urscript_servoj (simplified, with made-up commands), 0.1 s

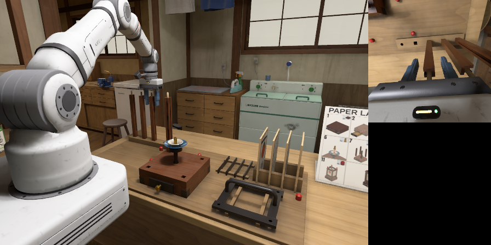R joints -21 54 63 0 62 20, 708 246 240, 0 1 -100, -2 100 1, 51. Torso joints 588. Base. Camera -166 -444 482, 83 48 -30, 50 -87 -2
servoj([-0.3605, 0.9471, 1.1039, 0.0067, 1.0884, 0.3410])
rq_move(138)
set_torso([0.588])
set_base([0.000, 0.000, 0.0000])

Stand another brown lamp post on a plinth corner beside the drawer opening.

servoj([-0.3597, 0.9501, 1.1108, 0.0067, 1.0771, 0.3402])
